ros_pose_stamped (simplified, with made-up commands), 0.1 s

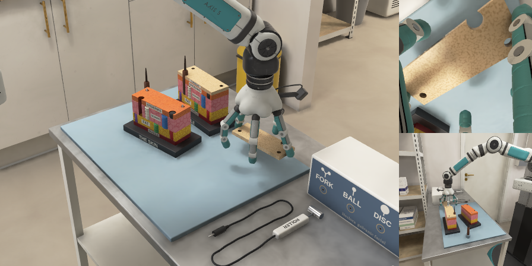R 542 -479 74, 0 0 -100, -97 24 0, 123, tips 0 -70 147, 81 -26 150, 41 56 147, -41 56 147, -82 -26 150. Base. Camera -431 -963 793, 70 46 -54, 55 -84 0
pose: {position: {x: 0.5422, y: -0.4786, z: 0.0743}, orientation: {x: -0.616, y: 0.788, z: -0.003, w: 0.001}}
gripper: {position: 0.1231}
thumb: {thumb_x: 0.0000, thumb_y: -0.0696, thumb_z: 0.1467}
index: {index_x: 0.0815, index_y: -0.0256, index_z: 0.1504}
middle: {middle_x: 0.0409, middle_y: 0.0563, middle_z: 0.1467}
ring: {ring_x: -0.0410, ring_y: 0.0560, ring_z: 0.1466}
little: {little_x: -0.0825, little_y: -0.0257, little_z: 0.1498}
base: {forward: 0.0000, left: 0.0000, turn_left: 0.000}

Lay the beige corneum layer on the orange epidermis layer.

pose: {position: {x: 0.5417, y: -0.4565, z: 0.1190}, orientation: {x: -0.723, y: 0.691, z: -0.002, w: 0.001}}
gripper: {position: 0.1232}
index: {index_x: 0.0725, index_y: -0.0244, index_z: 0.1535}
middle: {middle_x: 0.0405, middle_y: 0.0567, middle_z: 0.1466}
ring: {ring_x: -0.0403, ring_y: 0.0558, ring_z: 0.1466}
little: {little_x: -0.0737, little_y: -0.0242, little_z: 0.1529}
